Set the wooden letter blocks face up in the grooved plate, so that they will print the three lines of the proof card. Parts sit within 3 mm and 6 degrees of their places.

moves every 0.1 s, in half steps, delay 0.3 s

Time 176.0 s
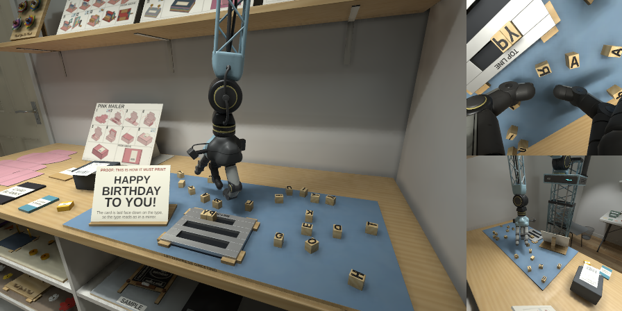C519 R489579409492599510446488583026t500474658i530625657m500524660r470625657e500397380

R482502598503434501500e419534528
R466502617501434502500
R452500617500452500500
R449500601502476499500
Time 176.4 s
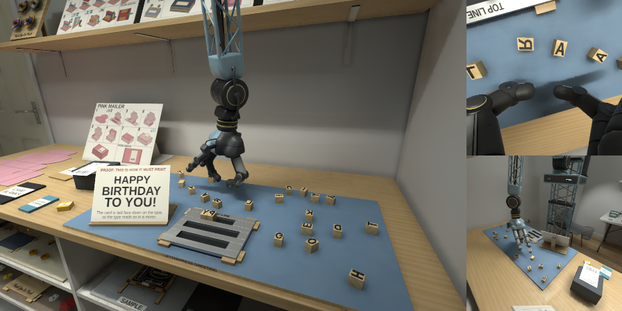C519 R487579428487599506413486547026t500474658i530625657m500524660r470625656e483401386

R457498571502492499500
R473500541
R488500519
hold
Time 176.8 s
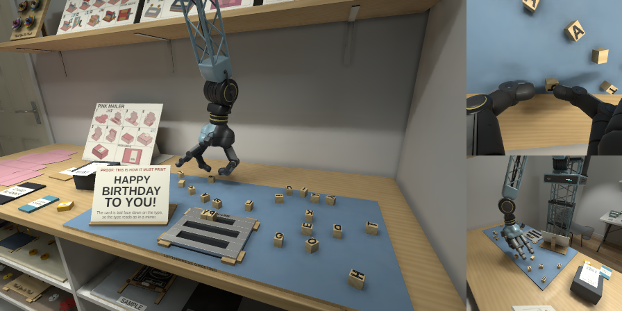C519 R478579445487599504406486531026t500474658i530625656m500524660r470625656e468410390

hold
R502518499
R500536500500504500500e500528504
R499540498e500536507
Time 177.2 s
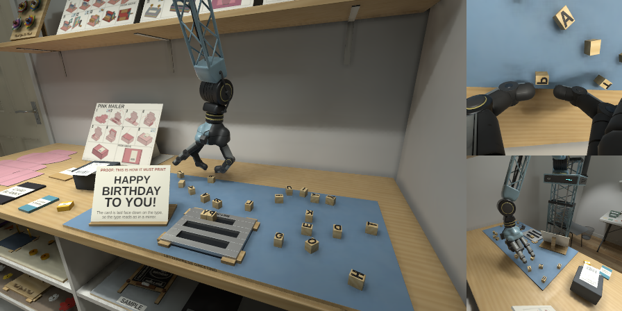C519 R477579448487599504406486532026t500474658i530625656m500524660r470625656e466411390

R500526500t500502500m500498500e502522503
R501512497t500505500m500494500e504512502
Re503502501
Rt500504500m500494500
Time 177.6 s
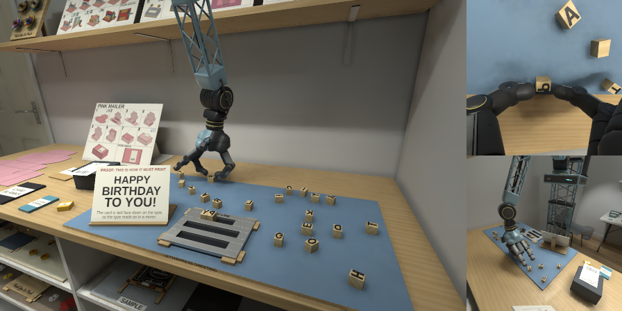C519 R477586447487599504407486533025t500475658i530625656m500523660r470625656e466417392

Rt500499499m500499499
Rt500500498i500496503m500497498r500496503
Ri500493506r500493506
Rt500502499i500493506m500497499r500493506
Ri500494505r500494505
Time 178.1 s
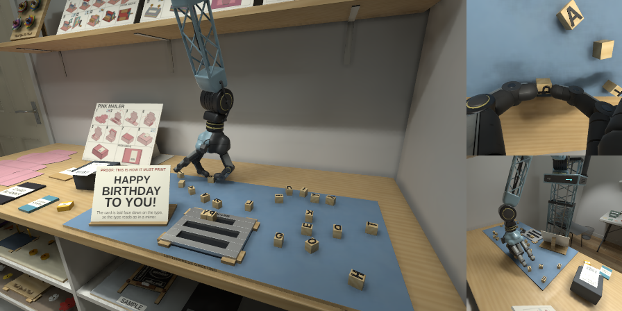C519 R477586447487599504407486533018t500478658i530625657m500519661r470625657e467417392

Ri500495504r500495504
Rt500501500i500496503r500496503
R500498500i500497502r500497502
R500480500
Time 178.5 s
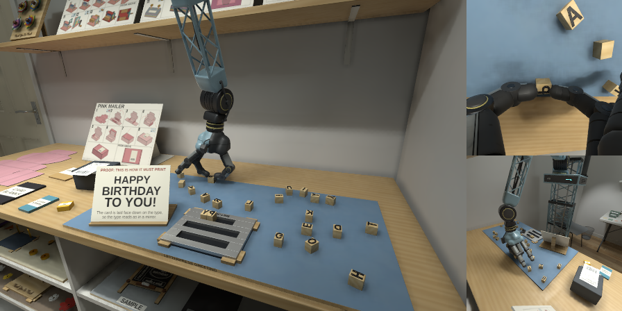C519 R477586447487599504407486533017t500478657i530617663m500518660r470617663e467417392

R500460500500504500500
R503438498501518502500e491444489
R507436489501538502500
R522454469501564502500
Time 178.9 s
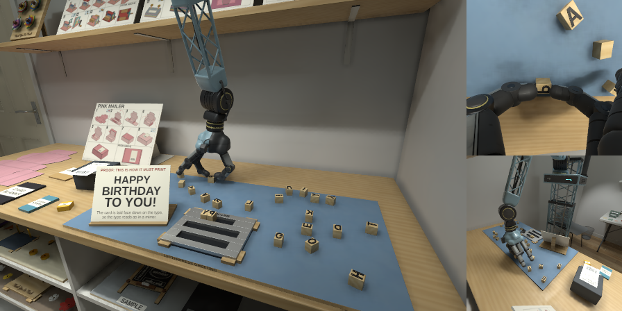C519 R477584448487599504407486533017t500478658i530613666m500518660r470613666e467413391

R537480444501586502500
R548498424501590502500e546458483
R550500414501584502500e567460480
R540500417501572502500e588466477
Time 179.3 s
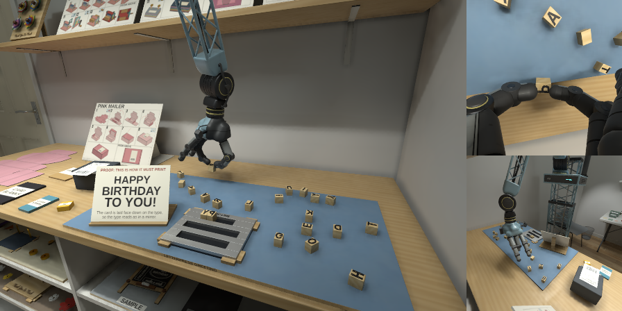C519 R479573443488599510423485562017t500478658i530613666m500518660r470613666e468401388

R528498436500554500500e588474477
R516502452500538500500e584486477
R509502460500530500500e593496474
R508500461500530500500e604502468
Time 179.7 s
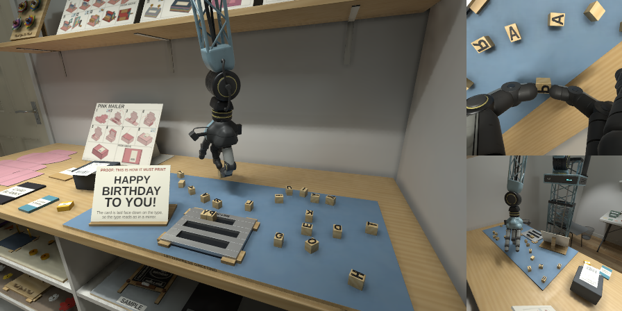C519 R489573428495599516469483594017t500478658i530613666m500517660r470613666e485394383

R509500456500534500500e606506464
R512500456501534502500e593508465
R508500445501538502500e582510467
R501500421501548502500e585512463
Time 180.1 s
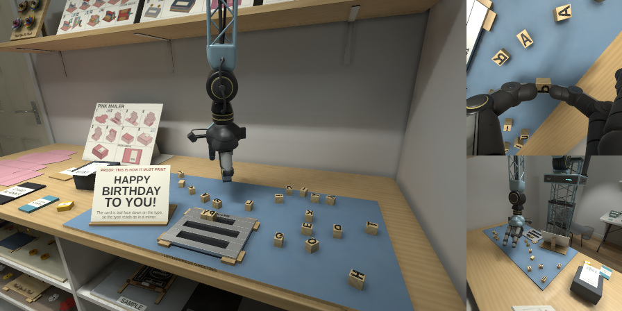C519 R491573419499599517492483598016t500478658i530613666m500517660r470613666e505394377

R497500403503552501500e594522455
R490502390503540501500e597532451
R480508385500524500500e588542456
R475522401500510500500e566556471
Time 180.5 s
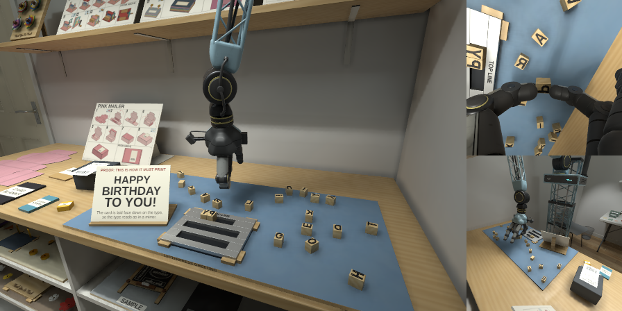C519 R492573406504598517522482596016t500478658i530613666m500517660r470613666e522397369

R477538428
R487542461
R494534485498500501500
R500518496
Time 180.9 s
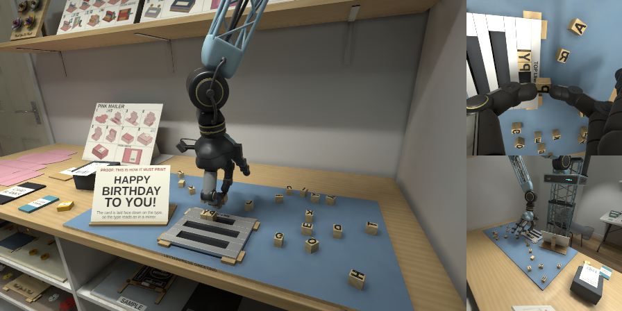C519 R489576385507598518537481591016t500478658i530613666m500517660r470613666e537407363

hold
hold
R500500500
hold
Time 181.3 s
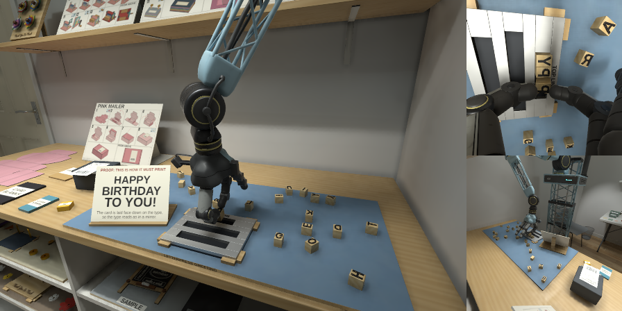C519 R488582382506598517537482591017t500478658i530613666m500517660r470613666e538412363

R498502501
R496502500
R494504501
R494506501
R496506500
R497506499
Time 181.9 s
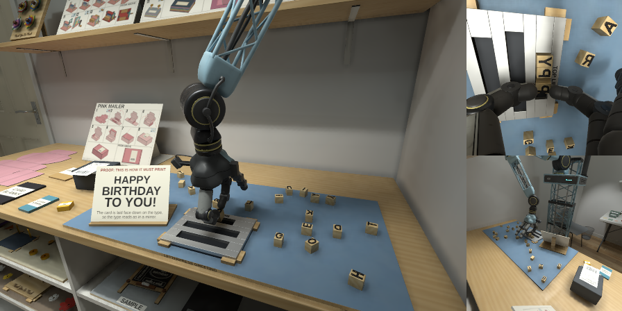C519 R487582382506598517537482591017t500478658i530613666m500517660r470613666e538413364

R500506500494500501500
R501506502487500505500
R500506504483500507500t500502499
R500504504485500506500
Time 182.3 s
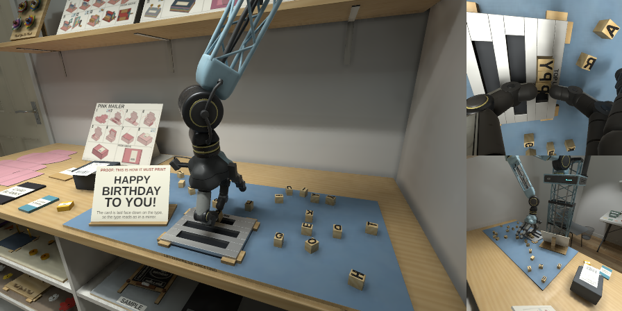C519 R486583382506598517537482591017t500478658i530613666m500518660r470613666e536413365

R500502504490500503500e469484518
hold
hold
hold
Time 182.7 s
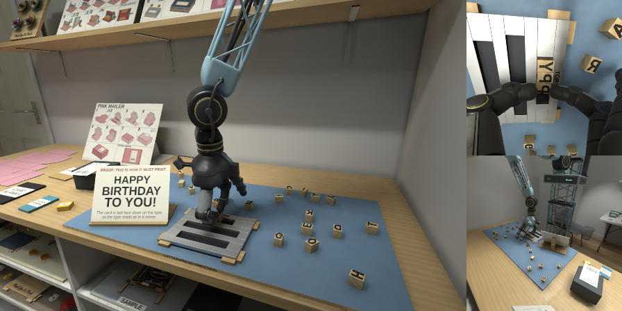C519 R486585382502600507537493593017t500478658i530613666m500518660r470613666e528408370

R500502500t500501500
Rm500499500
Rt500499500m500501500
hold
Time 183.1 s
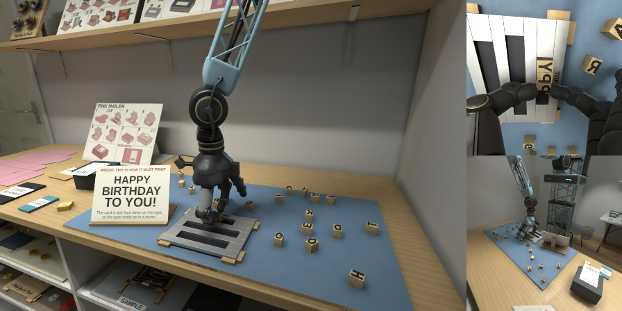C519 R486585383502600506537494593017t500478658i530613666m500518660r470613666e528409370

Rt500498500m500502500
Rt500498500m500502500
Rt500496500i500503498m500504500r500503498
Rt500497500i500507495m500504500r500507495
R500492500t500498500i500509493r500509493
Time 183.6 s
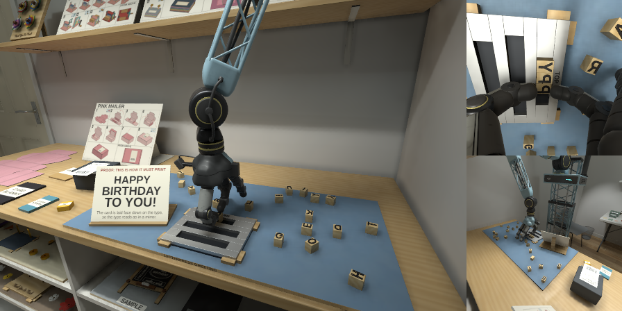C519 R487585383502600506537494593020t500477658i530613666m500520660r470613666e528409370

R497482502i500507494r500507494
R488474519500490500500i500505496r500505496
R477472541502478499500
R463480568503464498500
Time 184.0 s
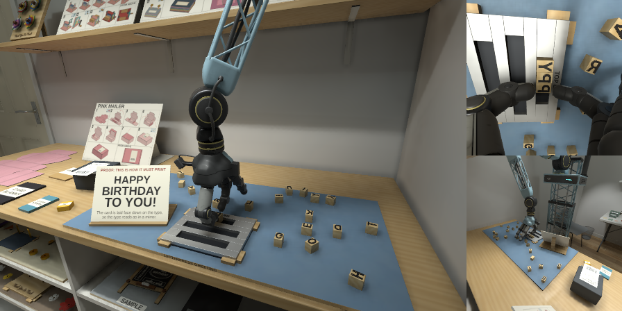C519 R486583383502600506537494593026t500474657i530621660m500523660r470621660e527407370

R452492585504452500500e394474545
R449498592504450500500e393484543
R455500586504454500500e393488538
R457500578504458500500i500500499r500500499e386490535
